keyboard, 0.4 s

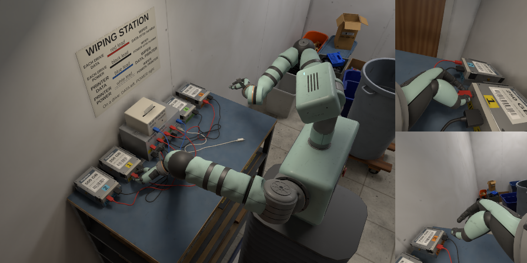R 160 900 1178, -71 51 49, 57 0 82, 7, tips 13 25 104, 13 54 105, 5 36 62. L -265 1087 806, -78 47 42, 42 -12 90, 3, tips 13 -28 104, 13 -51 105, 5 -38 52. Base. Camera 1132, 0 71 70, 100 0 0

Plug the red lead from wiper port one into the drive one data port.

L> a3 w2 l1 x3 thumb 2 -15 -12 index 4 13 -12
